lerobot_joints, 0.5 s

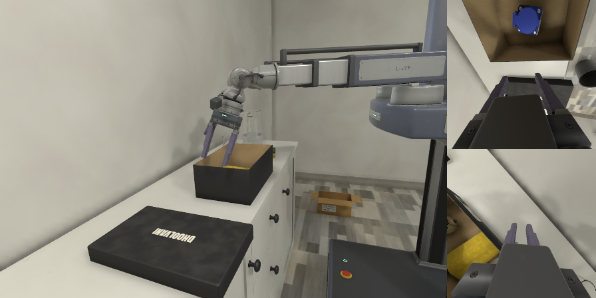R joints -30 152 147 -1 -58 -15, 778 230 168, 46 27 -85, 67 -73 13, 20. L joints 31 83 83 -3 -69 -122, 615 504 153, 28 24 -93, -96 7 -27, 60. Torso joints 664. Camera 303 1128 357, 40 -88 -25, -92 -40 -6
{"right_j1.pos": -30.0, "right_j2.pos": 151.7, "right_j3.pos": 147.2, "right_j4.pos": -0.7, "right_j5.pos": -57.7, "right_j6.pos": -14.8, "right_grip.pos": 25, "left_j1.pos": 31.1, "left_j2.pos": 82.9, "left_j3.pos": 82.8, "left_j4.pos": -2.6, "left_j5.pos": -68.6, "left_j6.pos": -122.4, "left_grip.pos": 75, "t1.pos": 664.0}

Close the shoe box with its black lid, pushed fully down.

{"right_j1.pos": -30.1, "right_j2.pos": 151.6, "right_j3.pos": 147.1, "right_j4.pos": -0.9, "right_j5.pos": -57.6, "right_j6.pos": -14.6, "right_grip.pos": 25, "left_j1.pos": 31.0, "left_j2.pos": 83.1, "left_j3.pos": 83.1, "left_j4.pos": -2.7, "left_j5.pos": -68.5, "left_j6.pos": -122.4, "left_grip.pos": 75, "t1.pos": 638.9}
